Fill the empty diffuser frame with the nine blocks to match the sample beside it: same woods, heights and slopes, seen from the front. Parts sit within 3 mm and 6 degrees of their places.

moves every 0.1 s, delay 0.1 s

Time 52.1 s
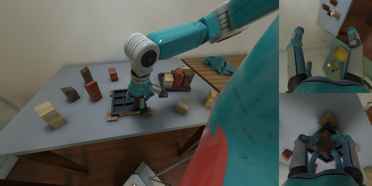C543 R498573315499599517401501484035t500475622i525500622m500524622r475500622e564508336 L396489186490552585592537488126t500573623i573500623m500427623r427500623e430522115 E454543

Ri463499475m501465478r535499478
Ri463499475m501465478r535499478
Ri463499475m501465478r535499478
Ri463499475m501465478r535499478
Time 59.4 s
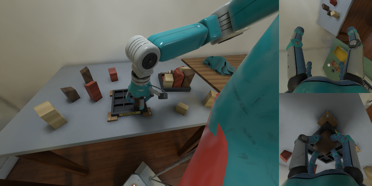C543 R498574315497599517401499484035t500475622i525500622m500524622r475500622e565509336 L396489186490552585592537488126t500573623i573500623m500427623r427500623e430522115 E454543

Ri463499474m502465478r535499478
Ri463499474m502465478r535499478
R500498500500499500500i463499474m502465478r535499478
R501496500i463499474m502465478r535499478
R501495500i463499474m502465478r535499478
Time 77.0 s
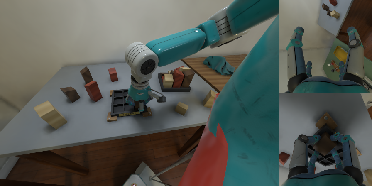C543 R498578314497599517401500483035t500475622i525500622m500524622r475500622e564511334 L396489186490552585592537488126t500573623i573500623m500427623r427500623e430522115 E454543

R500501501i463498474m503466478r535498479
R500502501i463498474m503466478r535498479
Ri463498474m503466478r535498479
R499501502i463498474m503466478r535498479
R498500503i463498474m503466478r535498479
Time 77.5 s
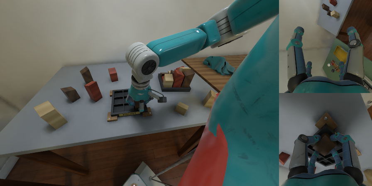C543 R498578314497599517401500483035t500475622i525500622m500524622r475500622e564511334 L396489186490552585592537488126t500573623i573500623m500427623r427500623e430522115 E454543

R498500504i463498474m503466478r535498479
R497499505i463498474m503466478r535498479
R498499503i463498474m503466478r535498478
R500500501i463498474m503466478r535498478
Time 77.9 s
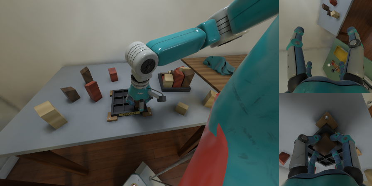C543 R498578315497599516401500483035t500475622i525500622m500524622r475500622e564511335 L396489186490552585592537488126t500573623i573500623m500427623r427500623e430522115 E454543

Ri463498474m503466478r535498479
R500501501i463498474m503466478r535498479
Ri463498474m503466478r535498479
R499502501i463498474m503466478r535498479
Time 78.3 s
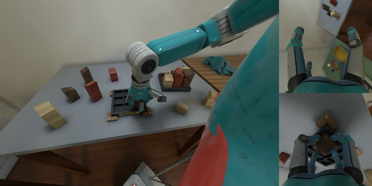C543 R498578315497599517401500483035t500475622i525500622m500524622r475500622e565511334 L396489186490552585592537488126t500573623i573500623m500427623r427500623e430522115 E454543

R499501502i463498474m503465478r535498479
R499500504i463498474m503466478r535498479
R499500504i463498474m503466478r535498479
R499499505i463498474m503466478r535498478
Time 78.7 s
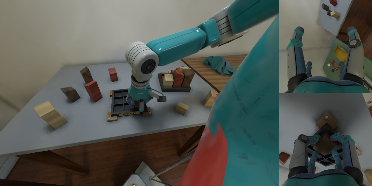C543 R498578315497599516401500483035t500475622i525500622m500524622r475500622e564511335 L396489186490552585592537488126t500573623i573500623m500427623r427500623e430522115 E454543

R500498505i463498474m503466478r535498478
R500499503i463498474m503465478r535498478
R500501502i463498474m503465478r535498478
Ri463498474m503465478r535498478
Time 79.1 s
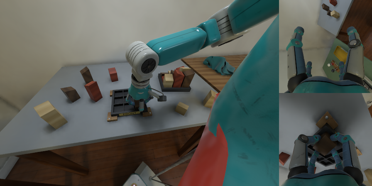C543 R498578315497599516401500483035t500475622i525500622m500524622r475500622e565511334 L396489186490552585592537488126t500573623i573500623m500427623r427500623e430522115 E454543

R500501502i463498474m503465478r535498479
R500502501i463498474m503465478r535498479
R501501502i463498474m503466478r535498479
R501500503i463498474m503466478r535498479
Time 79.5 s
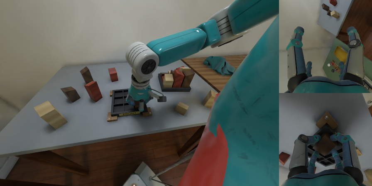C543 R498578315497599517401499483035t500475622i525500622m500524622r475500622e565511334 L396489186490552585592537488126t500573623i573500623m500427623r427500623e430522115 E454543

R501500502i463498474m503465478r535498479
R501501501i463498474m503465478r535498479
Ri463498474m503465478r535498479
R501502501i463498474m503465478r535498479
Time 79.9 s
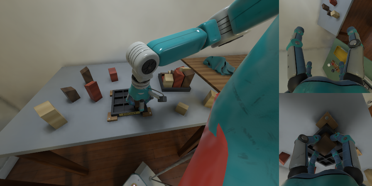C543 R498578315497599517401499483035t500475622i525500622m500524622r475500622e565511334 L396489186490552585592537488126t500573623i573500623m500427623r427500623e430522115 E454543

Ri463498474m503465478r535498479
R502501502i463498474m503465478r535498479
R503500502i463498474m503465478r535498479
R503500503i463498474m503465478r535498479
R503499503i463498474m503465478r535498479
R502499501i463498474m503465478r535498479
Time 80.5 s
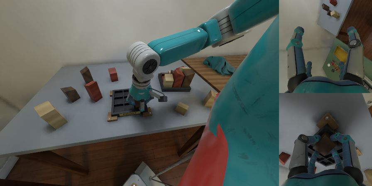C543 R498578315496599516401499483035t500476622i525500622m500524622r475500622e566511334 L396489186490552585592537488126t500573623i573500623m500427623r427500623e430522115 E454543

R501501500i463498474m503465478r535498479
R501502500i463498474m503465478r535498478
Ri463498474m503465478r535498479
R501502500i463498474m503465478r535498479
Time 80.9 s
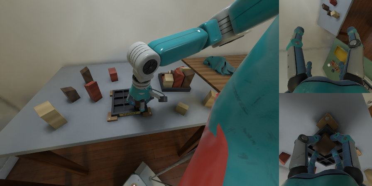C543 R498578315496599517401499483035t500476622i525500622m500524622r475500622e565511334 L396489186490552585592537488126t500573623i573500623m500427623r427500623e430522115 E454543

Ri463498474m503465478r535498479
R502501500i463498474m503465478r535498478
Ri463498474m503465478r535498478
R502500499i463498474m503465478r535498479
R501499499i463498474m503465478r535498479
R501499498i463498474m503465478r535498478
Ri463498474m503465478r535498478
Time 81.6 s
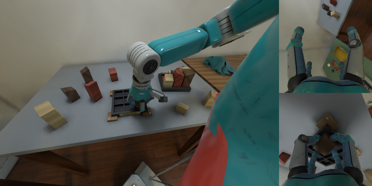C543 R499578315497599517401499483035t500475622i525500622m500524622r475500622e565511334 L396489186490552585592537488126t500573623i573500623m500427623r427500623e430522115 E454543

R500498499i463498474m503465478r535498478
R499499499i463498474m503465478r535498478
R499500499i463498474m503465478r535498478
R500500500i463498474m503465478r535498478
R500500500i463498474m503465478r535498478
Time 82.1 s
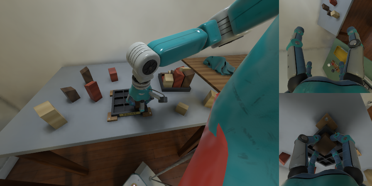C543 R498578314497599517401499483037t500475622i525500622m500525622r474500622e565511334 L396489186490552585592537488126t500573623i573500623m500427623r427500623e430522115 E454543

Ri463498474m503465478r535498478
Ri463498474m503465478r535498478
Rt500521490i468498481m502471484r529498484
R500501500t500508497i486499495m501488496r512499496
Rt500499500i501500500m500501500r500500501
Rt500498500i502500500m500502500r499500500
R500501500t500497500i503500500m500502500r498500500
R500499500i503500500m500502500r498500499
R500497500t500498500i504500501m500502500
R500493500i505500501m500502500r498500499
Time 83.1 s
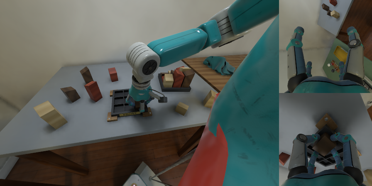C543 R498578314497599516401500483043t500471622i527500621m500528622r471500622e565511334 L396489186490552585592537488126t500573623i573500623m500427623r427500623e430522115 E454543

R500488500r499500500
R500479500t500498500i503500500m500503500r497500500
R500471500t500497501i502500501m500504501r497500501
R501463500i502500501
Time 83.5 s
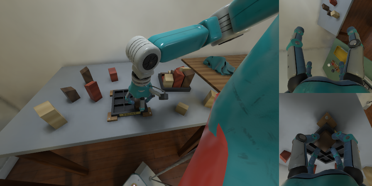C543 R498571314497599517401499483047t500470622i531500622m500530622r469500622e565508336 L396489186490552585592537488126t500573623i573500623m500427623r427500623e430522115 E454543

R501459501t500498501
R501463500
R500470500i501500500
R500482500
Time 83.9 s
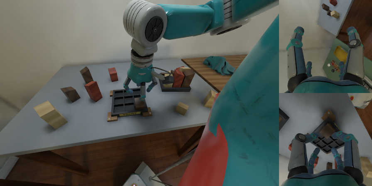C543 R498556314496599517401499483052t500467623i533500623m500533623r468500623e564502340 L396489186490552585592537488126t500573623i573500623m500427623r427500623e430522115 E454543

R500493500
hold
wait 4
R500500500
hold
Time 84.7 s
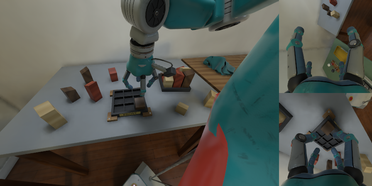C543 R498553314497599516401499483052t500467623i533500623m500533623r467500623e564501340 L396489186490552585592537488126t500573623i573500623m500427623r427500623e430522115 E454543

R500499500
hold
Rm500501500r499500500
Rt500495501i508500502m500505501r492500502
Rt500482503i524500502m500517503r475500502
Rt500473503i549500494m500530502r450500494
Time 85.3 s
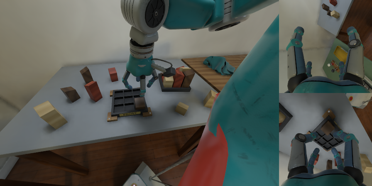C543 R498553314497599516401499483058t500464624i537500624m500535624r463500624e564501340 L396489186490552585592537488126t500573623i573500623m500427623r427500623e430522115 E454543

Rt500470499i547500489m500533498r453500489
Rt500479497i534500487m500524496r466500487
Rt500487497m500513497
Ri510500493r490500493
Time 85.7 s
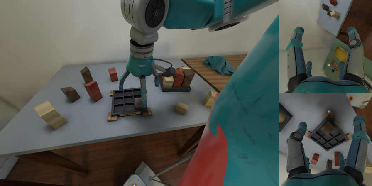C543 R498553314497599516401499483126t500430624i589500614m500571623r411500614e564501340 L396489186490552585592537488126t500573623i573500623m500427623r427500623e430522115 E454543

Rt500497499i508500494r493500494
R500499500t500503500m500496500
R501500505501499502500t500512500m500488500
R501501512502499504500t500512500m500488500
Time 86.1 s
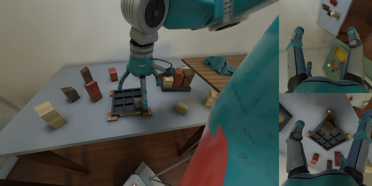C543 R498553315495598517402498483121t500433624i596500609m500567624r405500609e565501340 L396489186490552585592537488126t500573623i573500623m500427623r427500623e430522115 E454543

R502502519504498507500t500510499m500489499
R503503524506498509500t500507500m500489500
R503503529507497510500t500505500m500488500
R503504532509497509500t500505500m500488500
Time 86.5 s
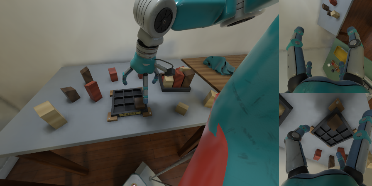C543 R499555326483596524403488479095t500444624i596500608m500553623r404500608e574497340 L396489186490552585592537488126t500573623i573500623m500427623r427500623e430522115 E454543

R503505534510498508500t500506500m500488500
R503505534510498506500t500507500m500488500
R502505535509498504500t500508500m500489500
R502506536507498502500t500508500m500495500
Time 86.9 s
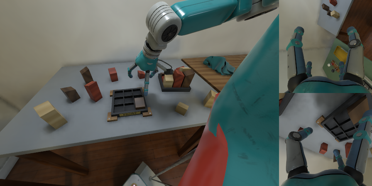C543 R499557341474589536405483474073t500452623i596500608m500539623r404500608e582493339 L396489186490552585592537488126t500573623i573500623m500427623r427500623e430522115 E454543

R502505537505498499500t500508500m500496500
R502505536502498497500t500510500
R502505536498499495500t500506499i499500501m500489498r501500501
R502506536495499493500t500502500i499500500m500499500r499500500
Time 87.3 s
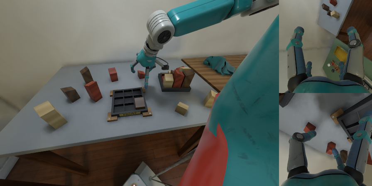C543 R500560357476589538405488471057t500463623i596500608m500533623r404500608e582490340 L396489186490552585592537488126t500573623i573500623m500427623r427500623e430522115 E454543

R502506535492498491500t500502500
R501505533489498491500t500502500i501500499
R501505531487498491500i502500498
R501506529486498491500i502500498
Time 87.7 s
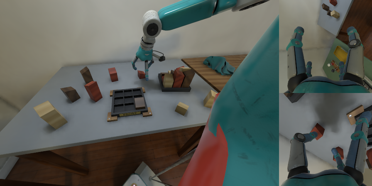C543 R501563369486596526405495470056t500465623i594500611m500534623r403500608e577488342 L396489186490552585592537488126t500573623i573500623m500427623r427500623e430522115 E454543

R501506526486498492500i503500497
R500505522487498493500i502500498
R500506517490498495500
R500507512493499496500i502500498
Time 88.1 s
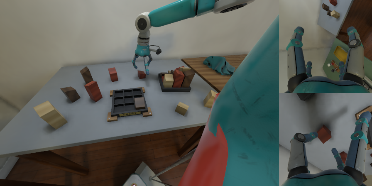C543 R501566380498600504406499467056t500465623i593500612m500534623r403500608e563491344 L396489186490552585592537488126t500573623i573500623m500427623r427500623e430522115 E454543

R501506507496500498500
R501504502498500499500i502500498
R501502500i502500498
Ri502500498
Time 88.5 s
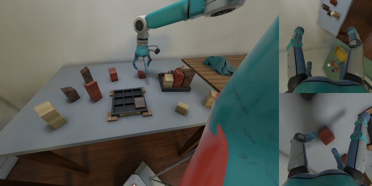C543 R502569382500600500406500467056t500465623i591500613m500534623r403500608e559492344 L396489186490552585592537488126t500573623i573500623m500427623r427500623e430522115 E454543

Ri502500498
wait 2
Ri504500497
Ri507500494m500499500
R500504500t500504499i505500495m500494498r502500502
R500509500501500500500t500501500m500499500r501500500
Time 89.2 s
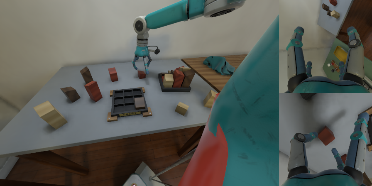C543 R502569382500600500406500467055t500465623i593500611m500534623r403500608e558493344 L396489186490552585592537488126t500573623i573500623m500427623r427500623e430522115 E454543

R501514499i503500497
R501517499i502500498
R500517499i502500498r497500497
R500515500m500501500r497500497
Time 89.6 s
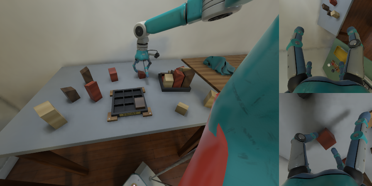C543 R502576382500600501406501467053t500466623i592500612m500533623r407500611e556497342 L396489186490552585592537488126t500573623i573500623m500427623r427500623e430522115 E454543

R500512500i502500498
R500508500i502500498
R500503499
hold
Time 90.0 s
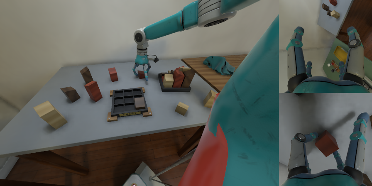C543 R502581382500600501406500467054t500466623i590500614m500534623r407500612e555499341 L396489186490552585592537488126t500573623i573500623m500427623r427500623e430522115 E454543

R501499500i504500497
hold
Rt500503500i506500495m500497500
Rt500511500m500490500
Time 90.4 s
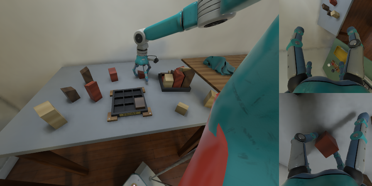C543 R502581382500600501406501467054t500466623i592500613m500534623r407500612e555499341 L396489186490552585592537488126t500573623i573500623m500427623r427500623e430522115 E454543

Rt500507498i502500498m500490497r497500498
Rt500501500i501500499m500498500r496500497
Rt500502500i501500499m500498500
Rt500514496i498500501m500483494r500500499
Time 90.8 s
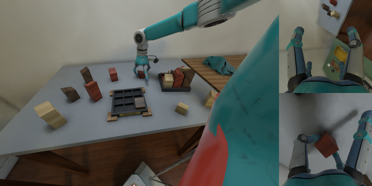C543 R502581382500600501406501467041t500472622i595500610m500527622r405500610e555499341 L396489186490552585592537488126t500573623i573500623m500427623r427500623e430522115 E454543

Rt500524489i495500504m500468483r503500503
Rt500527484i495500504m500463475r505500504
R500498499t500525486i495500504m500465478r506500504
R500492498501501501500t500524487i495500504m500466479r505500504
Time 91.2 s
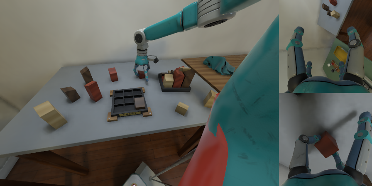C543 R502581382500600501406501467035t500476622i592500612m500525622r408500613e555499341 L396489186490552585592537488126t500573623i573500623m500427623r427500623e430522115 E454543

R501485496502501502500t500523488i494500504m500466480r506500504
R500479489506501503500i494500504r506500504e523484504
R499476480510502505500i494500504m500467480r504500503
R498476469514503508500t500522489i494500503m500467481r504500502
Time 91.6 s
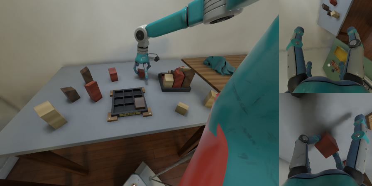C543 R501575379497600508405500468035t500476622i585500617m500525622r416500618e564493343 L396489186490552585592537488126t500573623i573500623m500427623r427500623e430522115 E454543

R498478460516503511500i495500503r502500501
R497479454514503512500
R496480451509504511500i496500502r502500501
R495482450502504507500
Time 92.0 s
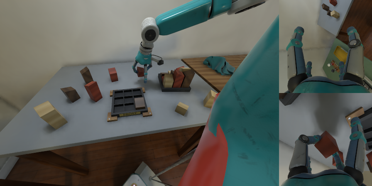C543 R500567365484595527405493471035t500476622i580500620m500525622r419500619e575490342 L396489186490552585592537488126t500573623i573500623m500427623r427500623e430522115 E454543

R495484450496504502500
R494487452490504497500
R494490454485504493500
R495494459483503490500
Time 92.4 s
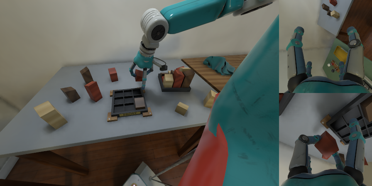C543 R498560343482595525403487478035t500476622i577500622m500525622r420500620e577491341 L396489186490552585592537488126t500573623i573500623m500427623r427500623e430522115 E454543

R496499465484503489500
R497506475489502491500t500521489i499500500m500468482r502500501
R498511483493501494500
R499512491496501497500
